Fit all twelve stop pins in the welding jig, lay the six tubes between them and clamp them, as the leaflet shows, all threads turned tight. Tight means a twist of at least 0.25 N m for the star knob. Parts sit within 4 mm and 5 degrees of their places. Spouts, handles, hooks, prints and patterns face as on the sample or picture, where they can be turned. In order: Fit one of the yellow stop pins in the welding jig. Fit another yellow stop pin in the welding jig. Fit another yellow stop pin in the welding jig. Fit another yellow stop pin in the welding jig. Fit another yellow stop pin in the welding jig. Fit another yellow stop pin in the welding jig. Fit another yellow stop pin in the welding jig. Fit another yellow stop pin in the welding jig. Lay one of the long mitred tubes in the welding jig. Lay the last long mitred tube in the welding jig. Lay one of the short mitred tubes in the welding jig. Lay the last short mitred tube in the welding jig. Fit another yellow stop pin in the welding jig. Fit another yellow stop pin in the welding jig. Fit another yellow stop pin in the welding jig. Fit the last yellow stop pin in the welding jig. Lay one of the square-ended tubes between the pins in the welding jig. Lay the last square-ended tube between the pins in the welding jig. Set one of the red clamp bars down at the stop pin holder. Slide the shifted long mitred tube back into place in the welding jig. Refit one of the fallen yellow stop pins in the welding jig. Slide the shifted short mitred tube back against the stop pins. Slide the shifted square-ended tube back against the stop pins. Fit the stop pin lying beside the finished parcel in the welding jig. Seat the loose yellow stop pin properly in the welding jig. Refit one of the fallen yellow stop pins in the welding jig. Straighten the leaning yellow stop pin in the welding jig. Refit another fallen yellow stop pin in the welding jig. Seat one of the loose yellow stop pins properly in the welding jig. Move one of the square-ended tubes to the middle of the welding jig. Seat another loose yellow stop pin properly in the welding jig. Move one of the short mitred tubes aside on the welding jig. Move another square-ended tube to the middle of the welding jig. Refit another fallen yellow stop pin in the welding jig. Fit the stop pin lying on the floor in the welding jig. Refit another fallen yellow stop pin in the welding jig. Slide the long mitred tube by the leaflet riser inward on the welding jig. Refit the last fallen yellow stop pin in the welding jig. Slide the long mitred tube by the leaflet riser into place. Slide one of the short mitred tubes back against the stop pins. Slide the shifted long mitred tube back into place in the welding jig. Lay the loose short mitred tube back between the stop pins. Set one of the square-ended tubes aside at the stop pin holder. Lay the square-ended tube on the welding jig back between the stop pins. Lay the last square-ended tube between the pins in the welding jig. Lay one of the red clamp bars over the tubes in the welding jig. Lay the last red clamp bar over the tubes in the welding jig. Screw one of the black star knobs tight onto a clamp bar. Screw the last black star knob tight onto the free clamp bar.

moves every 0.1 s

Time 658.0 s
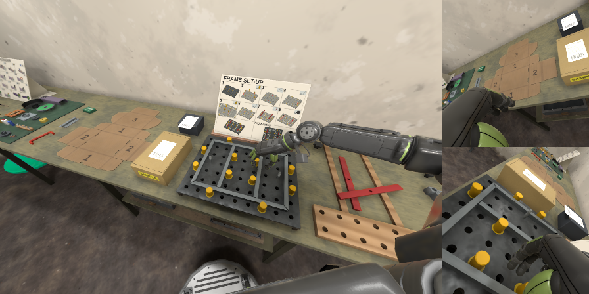C545 R542618343496600499405497532035t515522624i524572626m506572625r490541565l478540559e620554287 L382555281500600499517499401096t515512623i521394624m504394625r487393622l472396602e374543193 E490545

R531468505500512500500
R542481507500516500500l501499501
R548491509500518500500
R551499509499519499500
R550500509499519499500
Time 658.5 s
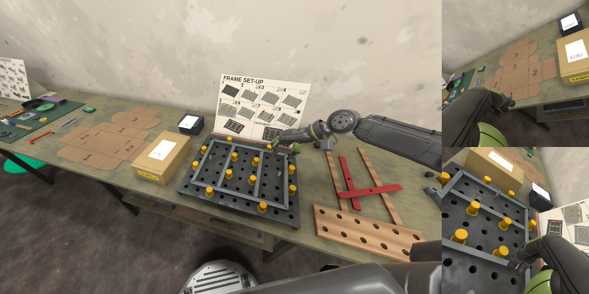C545 R564608347497600500418497558035t515522624i524572626m506572625r490540566l479539560e627553273 L382554281500600499517499401096t515512623i521394624m504394625r487393622l472396602e373544194 E490545

R548500509499519499500
R544500509500517499500
R533503506500512500500
R519507504500507500500
R508506502
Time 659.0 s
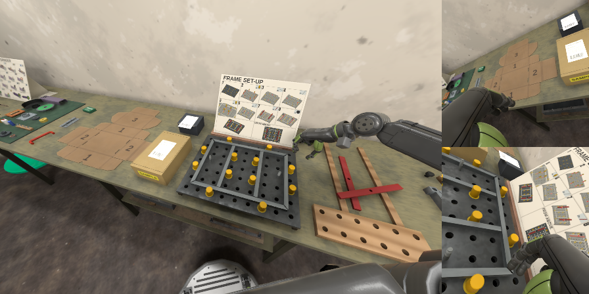C545 R583610351497600500436498577035t515522624i524572626m506572625r490540566l479539560e630554265 L382554281500600499517499401096t515512623i521394624m504394625r487393622l472396602e373544194 E490545

R502502500500501499500
hold
R499499500
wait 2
R499499500
hold
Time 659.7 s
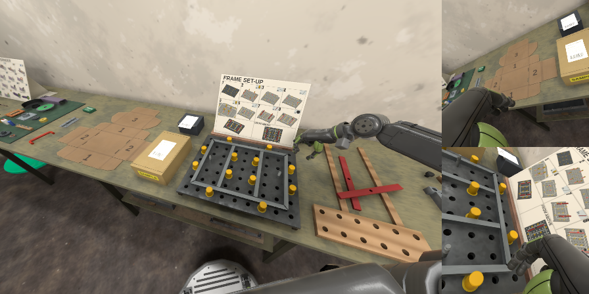C545 R584611351498600500437499577035t515522624i524572626m506572625r490540566l479539560e630554265 L382554281500600499517499401096t515512623i521394624m504394625r487393622l472396602e373544194 E490545

R499499500
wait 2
B500499499
B499494489
B498485472
B496476455
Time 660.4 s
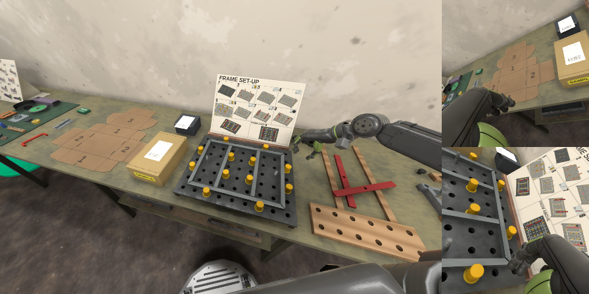C545 R584610351498600500437499577035t515522624i524572626m506572625r490540566l479539560e633554263 L382554281501600499517499401096t515512623i521394624m504394625r487393622l472396602e375544196 E490545

B494469443
B494467440
B495470445
B496477458
R495497499 B498488476
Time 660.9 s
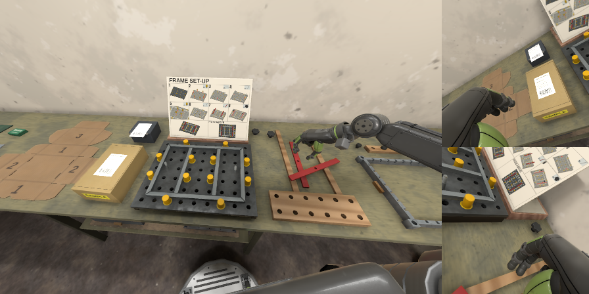C545 R583611351497600499437498577035t515522624i524572626m506572625r490540566l479539560e628554264 L382553281500600499517499401096t515512623i521394624m504394625r487393622l472396602e371544193 E490545

hold
R494497500
hold
hold
L505498501
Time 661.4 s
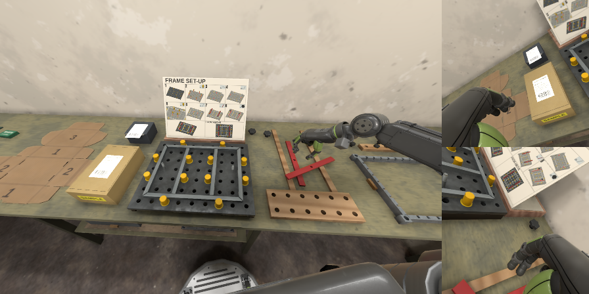C545 R584610351498600500437499577035t515522624i524572626m506572625r490540566l479539560e631554265 L382554281501600499517499401096t515512623i521394624m504394625r487393622l472396602e374544194 E490545

hold
hold
hold
hold
R505504501500502500500
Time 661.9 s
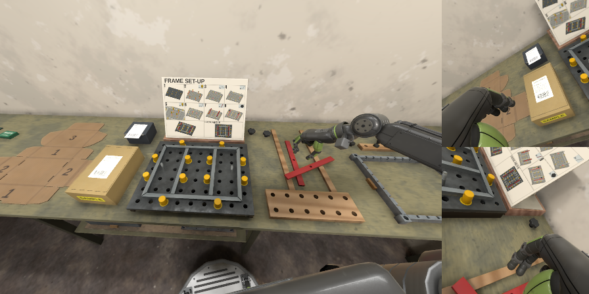C545 R584611351498600500437499577035t515522624i524572626m506572625r490540566l479539560e630554265 L382554281500600499517499401096t515512623i521394624m504394625r487393622l472396602e373544194 E490545

R513510502500505500500
R525519504500509500500
R533526506500513500500
R537530506500515500500
R535528506500514499500
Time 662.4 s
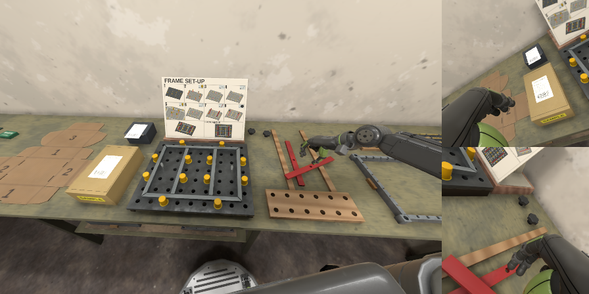C545 R597622353497600500452499588035t515522624i524572626m506572625r490540566l479539560e630555263 L382554281500600499517499401096t515512623i521394624m504394625r487393622l472396602e373544194 E490545

R527521504500510499500
R517513503500507500500
R508506502
hold
hold
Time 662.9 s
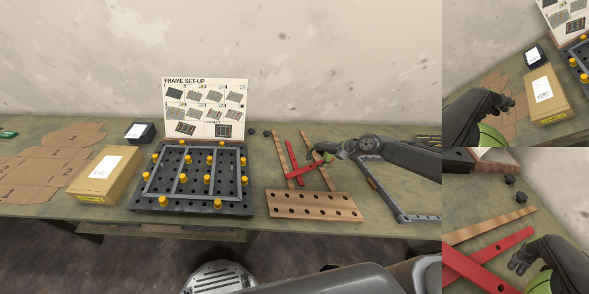C545 R605629355498600500462499592035t515522624i524572626m506572625r490540566l479539560e630555264 L382554281500600499517499401096t515512623i521394624m504394625r487393622l472396602e373544194 E490545

hold
R500503499
R500508499
R499514499
R499515500
